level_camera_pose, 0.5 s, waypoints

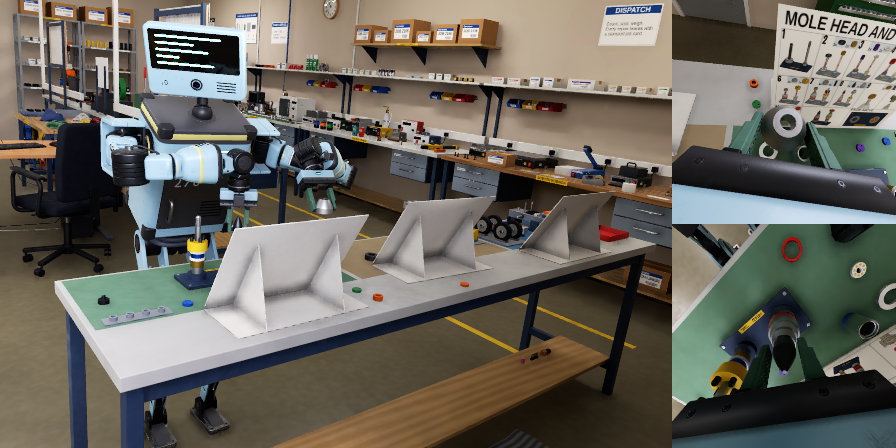R -264 463 1636, 1 100 0, 98 -1 19, 36. L -6 376 1650, 31 74 -60, -89 0 -46, 57. Base. Camera 1438, 2 25 97, 100 -9 0
R434616659501600500598499519036 L499594662531574440411500454057 B500500500

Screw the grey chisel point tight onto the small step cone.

R434616659501600500590499543000 L498594663531574440411500454047
